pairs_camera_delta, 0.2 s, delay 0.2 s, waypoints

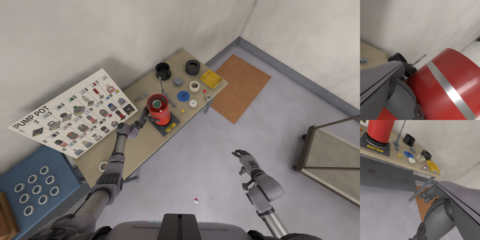R 341 253 708, 0 34 94, -13 -93 34, 96, tips 15 -12 123, 26 105 124, 5 106 125, -16 106 122, -40 102 103. L -155 -60 813, 97 -22 10, 24 92 -33, 96, tips 15 20 119, 27 -114 119, 5 -114 120, -17 -113 119, -40 -105 101. Base. Camera 924, 0 -35 -94

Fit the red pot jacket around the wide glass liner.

R: position x=+0 y=+0 z=+0 rotation rx=+0.0 ry=+0.3 rz=+0.3 | L: position x=+0 y=+2 z=+5 rotation rx=-0.5 ry=+0.6 rz=+0.0 thumb thumb_x=-1 thumb_y=-23 thumb_z=+6 index index_x=+3 index_y=+8 index_z=+3 middle middle_x=+1 middle_y=+5 middle_z=+1 ring ring_x=-1 ring_y=+10 ring_z=+3 little little_x=-4 little_y=+2 little_z=+1 | base forward=+1 left=+0 turn_left=+0.0
